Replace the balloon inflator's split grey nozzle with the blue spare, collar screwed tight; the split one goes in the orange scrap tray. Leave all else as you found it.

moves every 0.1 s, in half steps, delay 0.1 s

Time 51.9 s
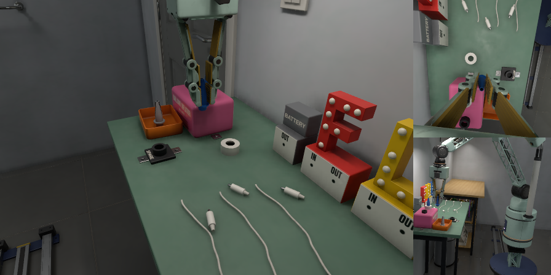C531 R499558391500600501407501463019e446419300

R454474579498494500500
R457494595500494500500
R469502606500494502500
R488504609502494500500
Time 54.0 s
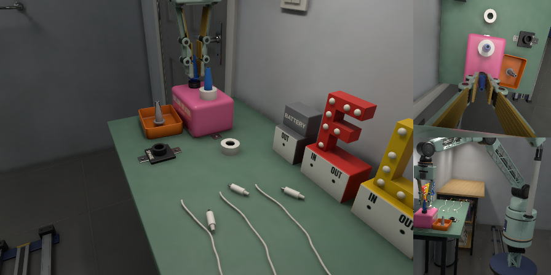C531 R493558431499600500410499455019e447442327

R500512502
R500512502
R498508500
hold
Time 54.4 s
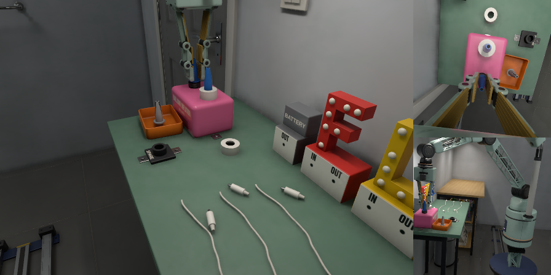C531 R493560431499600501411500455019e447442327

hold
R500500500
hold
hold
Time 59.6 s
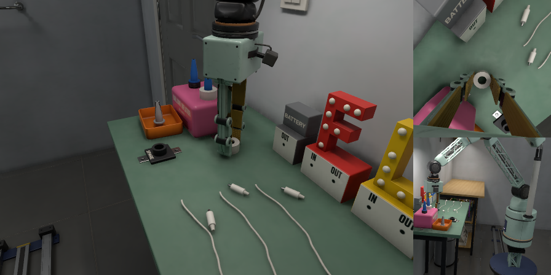C531 R515586385500600500452500412044e462432308

R461412507500476500500
R451402509500470500500
R447400512498464502500
R447402518498460502500
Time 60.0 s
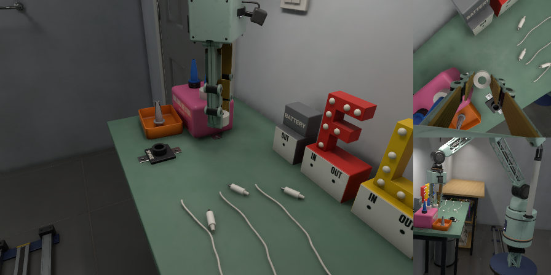C531 R507567387501600501469501405044e453423302

R450406529498458502500
R455416549498456502500
R461432571498456504500
R470452592498456502500
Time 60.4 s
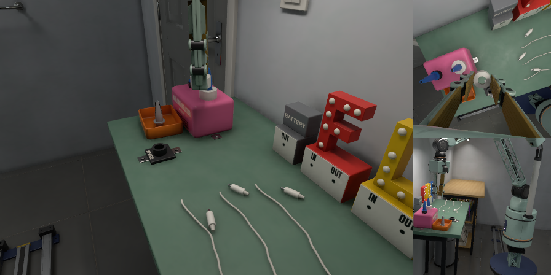C531 R497548394501600500500500400044e444417298

R481472607500458502500
R488492615502460502500
R494502614502464500500
R497506602504472500500
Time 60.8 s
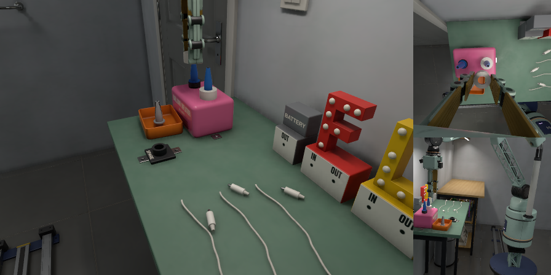C531 R493542416500600498530498405044e444427312

R498508588504478500500
R498516558504486500500
R500522532504492500500
R501516512
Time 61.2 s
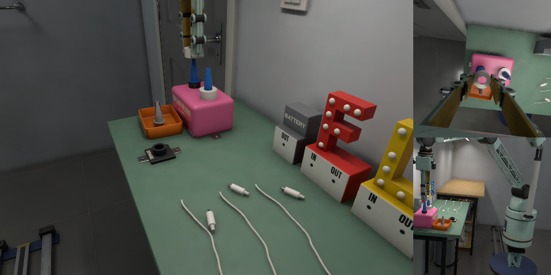C531 R492544432500600498543498410044e446440326

R502508504
hold
hold
R500516500
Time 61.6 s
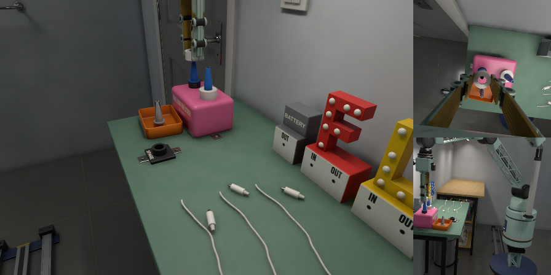C531 R492545433500600500544500410044e446440326

R500532500
R500544500
R500546500
R500546500
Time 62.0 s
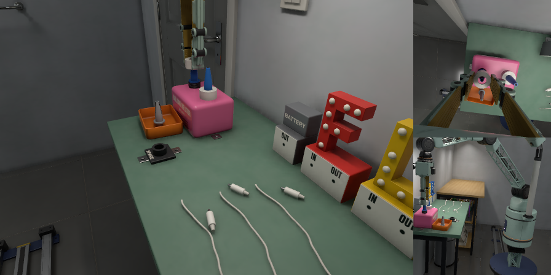C531 R492552433499600499544500410044e446442327

R500546500
R500536500
R500526500
R500518500
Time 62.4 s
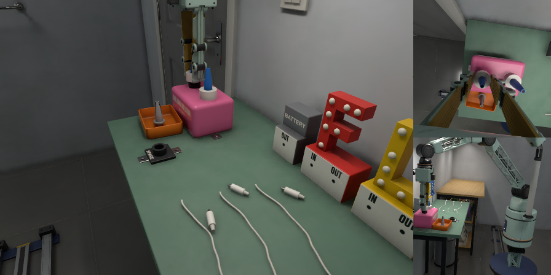C531 R492561433500600500544500410044e447444329

R500514500
R500508500
hold
hold
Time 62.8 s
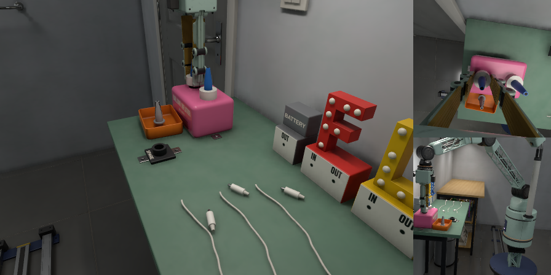C531 R493563433500600500544500410044e447444329

R500504500500518500500
R500504500500538500500
R500504500500558500500
R500504500500572500500
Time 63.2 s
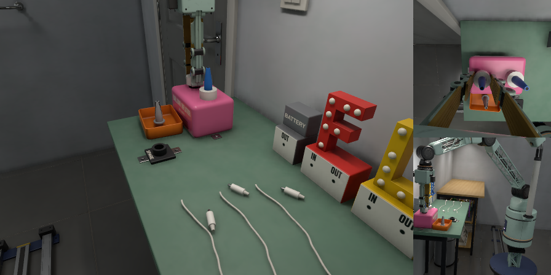C531 R493563433500600500527500404044e447444329

R500504500500580500500
R500504500500582500500
R500504500500582500500
R500504500500580500500
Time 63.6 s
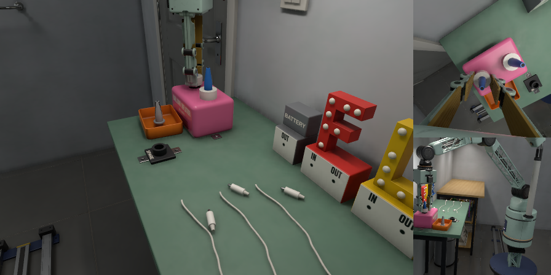C531 R493563433500600500470500404044e447444329

R500504500500580500500
R500504500500582500500
R500504500500582500500
R500504500500580500500
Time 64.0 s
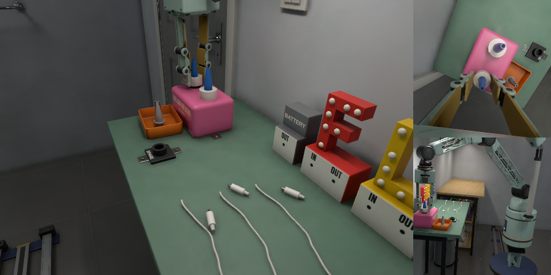C531 R493563433500600500422500437044e447444329

R500504500500580500500
R500504500500580500500
R500504500500582500500
R500504500500582500500
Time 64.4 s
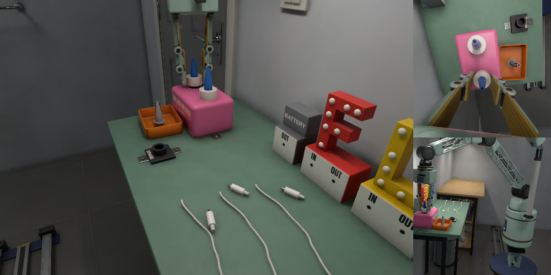C531 R493563433500600500400500491044e447444329

R500504500500582500500
R500504500500580500500
R500504500500580500500
R500504500500582500500
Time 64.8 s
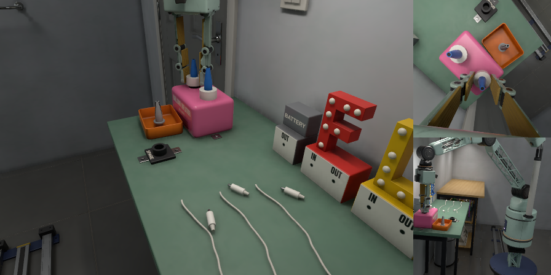C531 R493563433500600500412500548044e447444329

R500504500500582500500
R500504500500582500500
R500504500500580500500
R500504500500580500500
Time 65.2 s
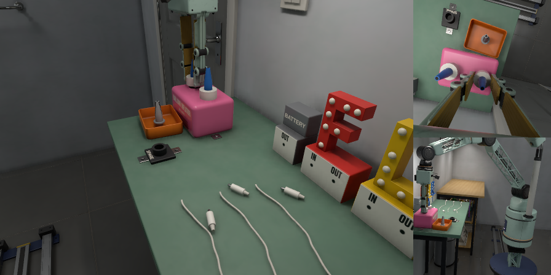C531 R493563433500600500461500592044e447444329

R500504500500580500500
R500504500500582500500
R500504500500580500500
R500504500500582502500
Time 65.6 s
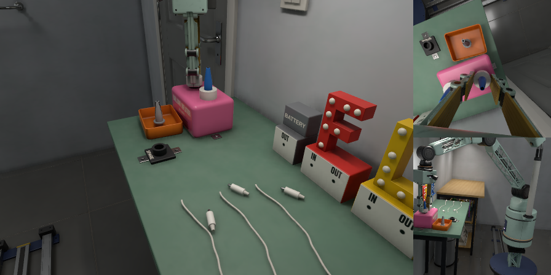C531 R493563433500600500511500599044e447444329

R500504500500582500500
R500504500500582500500
R500504500500580500500
R500504500500580500500
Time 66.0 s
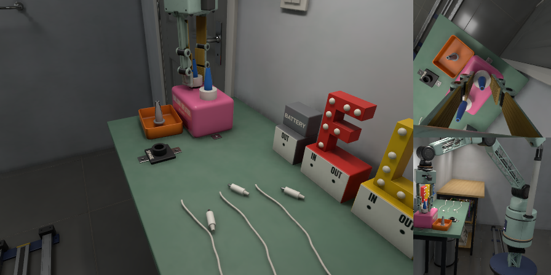C531 R493563433500600500565500576044e447444329

R500504500500582500500
R500504500500576500500
R500504500500548500500
hold
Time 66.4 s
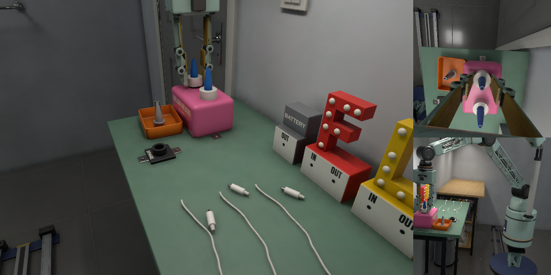C531 R493563433500600500595500531044e447444329

hold
hold
R500500500
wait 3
R500500500500500500510
hold
hold
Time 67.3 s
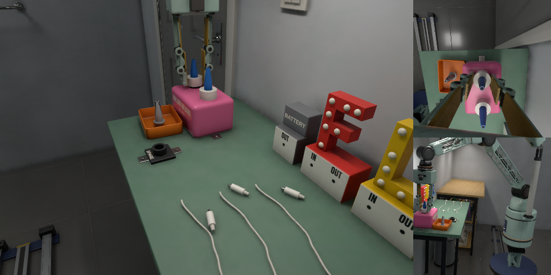C531 R493563433500600500596500529044e447444329

hold
R500500500500494500500
R500500500500478500500
R500500500500456500500
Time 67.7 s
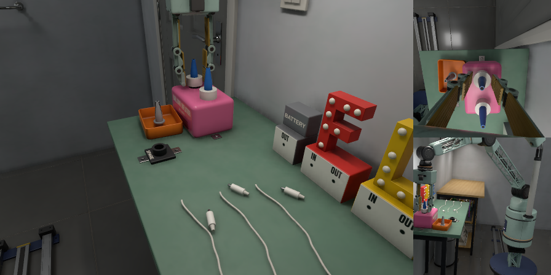C531 R493563433500600500595500530055e447444329

R500500500500436500500
R500500500500422500500
R500500500500418500500
R500500500500418500500
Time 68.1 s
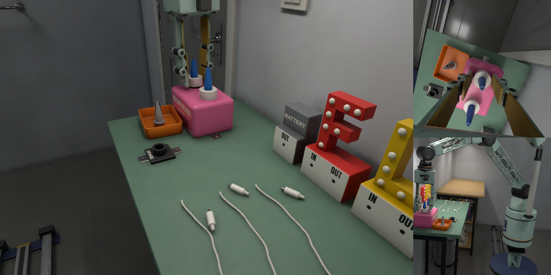C531 R493563433500600500574500567055e447444329

R500500500500418500500
R500500500500418500500
R500500500500418500500
R500500500500418500500
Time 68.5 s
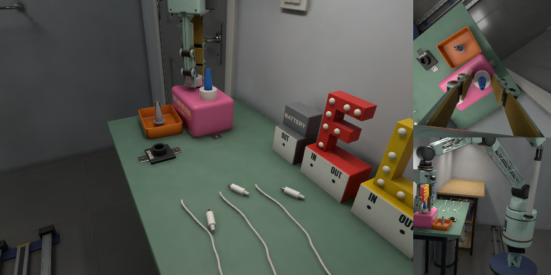C531 R493563433500600500522500598055e447444329

R500500500500418500500
R500500500500418500500
R500500500500418500500
R500500500500420500500
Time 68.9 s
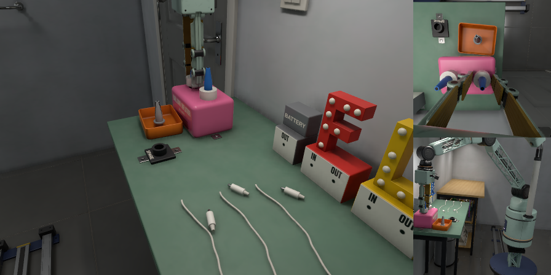C531 R493563433500600500462500592055e447444329

R500500500500418500500
R500500500500418500500
R500500500500418500500
R500500500500418500500
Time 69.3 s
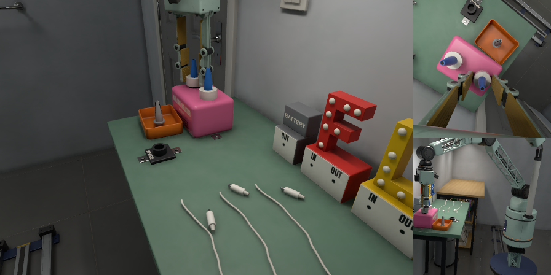C531 R493563433500600500416500554055e447444329

R500500500500418500500
R500500500500418500500
R500500500500418500500
R500500500500420498500
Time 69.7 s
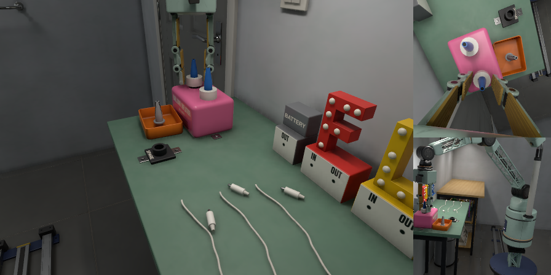C531 R492563433499600500400499496055e447444329

R500500500500420498500
R500500500500418500500
R500502500500418500500
R500500500500418500500
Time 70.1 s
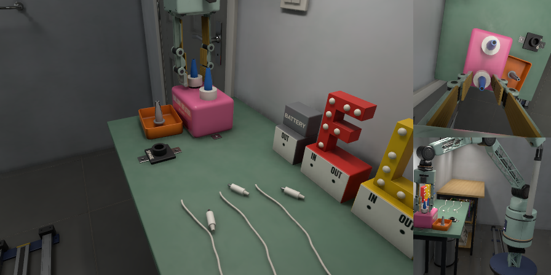C531 R492563433500600500420500440055e447444329

R500498500500418500500
R502500500500418500500
R500502500500418500500
R500500500500418500500
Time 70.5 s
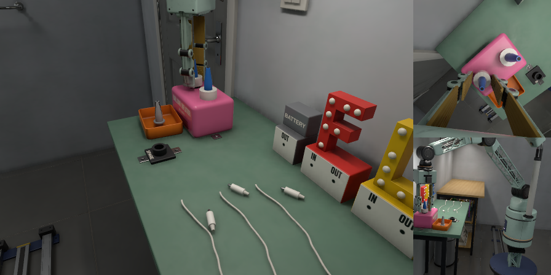C531 R493563433500600500468500405055e447444329

R500500500500418500500
R500500500500424500500
R500500500500440500500
R500500500500460500481
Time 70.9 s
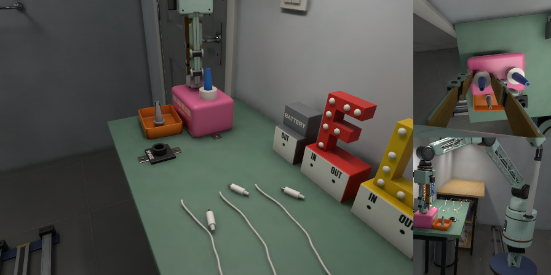C531 R493563433500600500527500404055e447444329

R500500500500480500500
hold
hold
hold
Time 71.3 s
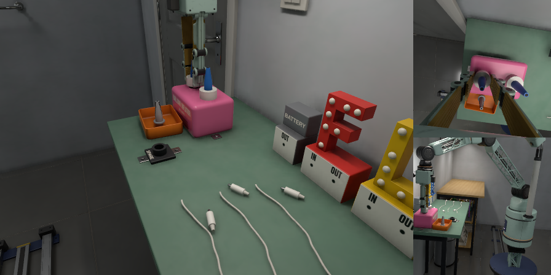C531 R493563433500600500545500411044e447444329

hold
R500500500500508500490
R500500500500524500500
R500500500500544500500
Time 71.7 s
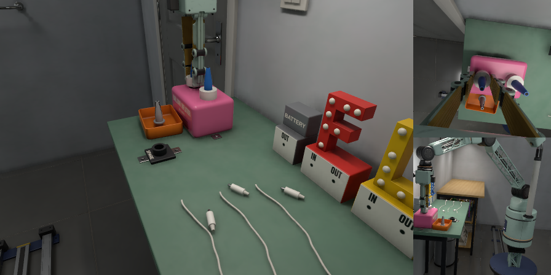C531 R493563433500600500541500409043e447444329

R500500500500562500500
R500500500500574500500
R500500500500580500500
R500500500500580500500
